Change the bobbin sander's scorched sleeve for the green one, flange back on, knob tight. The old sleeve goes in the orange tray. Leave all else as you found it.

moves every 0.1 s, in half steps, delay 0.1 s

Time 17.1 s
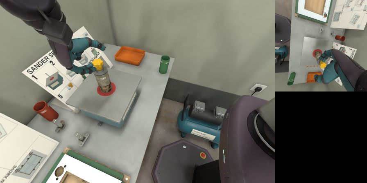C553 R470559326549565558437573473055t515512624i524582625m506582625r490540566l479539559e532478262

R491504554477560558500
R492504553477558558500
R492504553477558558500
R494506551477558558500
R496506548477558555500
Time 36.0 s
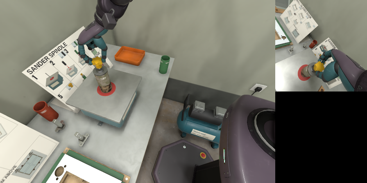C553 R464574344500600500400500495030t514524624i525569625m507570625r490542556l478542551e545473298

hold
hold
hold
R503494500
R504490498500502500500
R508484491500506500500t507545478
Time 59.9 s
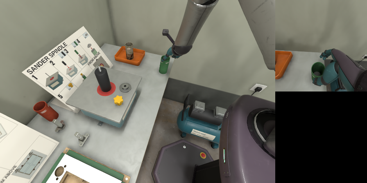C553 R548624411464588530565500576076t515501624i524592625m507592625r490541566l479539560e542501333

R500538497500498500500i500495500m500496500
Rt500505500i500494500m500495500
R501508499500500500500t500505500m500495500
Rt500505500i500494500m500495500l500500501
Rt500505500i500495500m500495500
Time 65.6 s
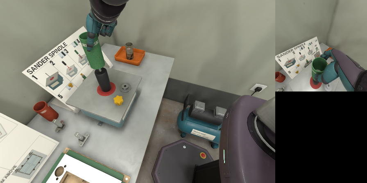C553 R464556344453588499497500600048t515514624i524578625m506577625r490543556l478542550e539475252

R506526497504500501500
R506532497
R504536498
R504540498503500500500
R503548500t500518498
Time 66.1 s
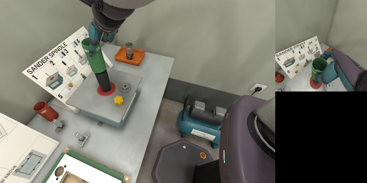C553 R465562344452588500497498600048t515514624i524578625m506577625r490543556l478542550e537477252

R504560501
R504574501
R504586501
R504594501499500501500
R503592500
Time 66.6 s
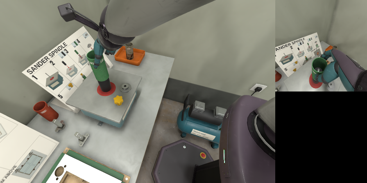C553 R465575344453588501497497600048t514514625i524577625m506577625r490543556l478542550e532479256

R504584501
R503566500
R503550500
R503532500
R503520500
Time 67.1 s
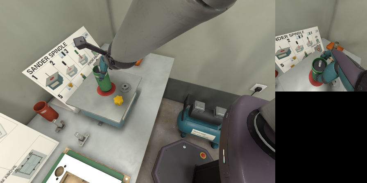C553 R465592344452588501497498600048t514514625i524577625m506577625r490543556l478542550e525483267

hold
R503502500t502515498i499492499m500493498
R503502500500498500500t501506500i500497500m500497500
Rt500499500i500501500m500501500
R503500500t499497500i500503500m500503500
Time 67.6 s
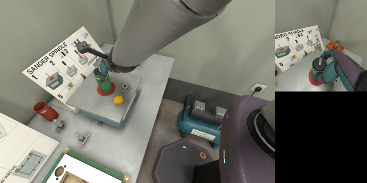C553 R465593344452588501497498600048t514514625i524578626m506577625r490543556l478542550e524484268

Rt499495500i500505500m500505500
Rt500488500i500512500m500513500r500499502l500499501
Rt501491500i500510500r500498506l501498505
Rt501495500m500507500r500499504l501499504
Ri500501500r500499507l501499506
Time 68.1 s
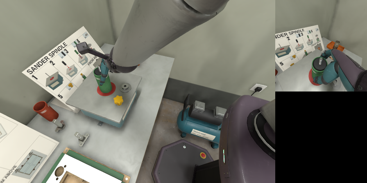C553 R465594343452588500497498600071t514503625i524589626m506589626r490542558l478541552e525483268

R506498500
R513498501r500499505l500499504
R526498502r500500502l500500502
R543498501
R561500502500500494500r500500501
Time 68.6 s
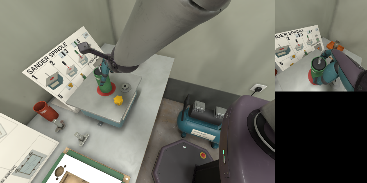C553 R466594343452588501497497600072t515503625i524590626m506590626r490540565l478539559e525482269

R575502501499500489500
R579510502499500480500
R572518504499500472500
R557530503498500460500t500508500i500491500m500489500
R536540503498502455500t500510500i500490500m500488500
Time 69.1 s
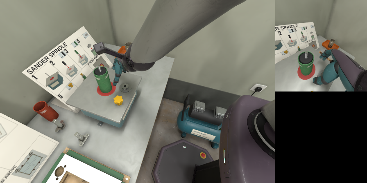C553 R481596344463593500496498600072t515503625i524590626m506590626r490540566l478539559e528481267

R520544502498502452500t500509500i500490500m500488500
R511544502499502456500t500509500i500489500m500489500
R509536502500502462500t500509500i500490500m500494500
R507528501500500470500t500509500i500494500m500495500
R507518501501500482500t500501499i500497499m500497499
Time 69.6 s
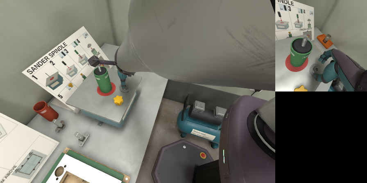C553 R486604344491600500497500600042t515516625i524574626m506573626r490540566l478539559e516495254

R504510501499500489500t501506499i499495499m500494499r500500498l501500499
R504504501t500502499i500498499m500499499r500500499l501500500
Rt501509498i500496499m500497499r500500498l501500499
Rt500501500i500502500m500502500r500500501l500500501
Rt500499501i500502501m500502501
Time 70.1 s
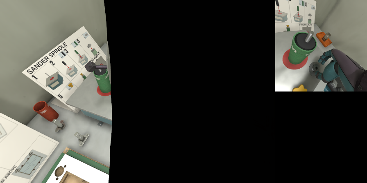C553 R486607344500600499497501600028t516525623i524568624m506569624r490540565l479539558e513501251

hold
hold
R501506501
R501514501
R501524501
R503530500
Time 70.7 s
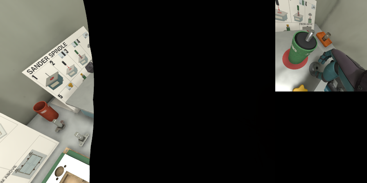C553 R486609344500600499497501600033t515523625i524571626m506571625r490540566l479539559e512502251

R503528500
R503520500500498500500t500506500i500494500m500495500
hold
R503504500500500500500t500506500i500494500m500495500
Rt500502499i500498499m500499499
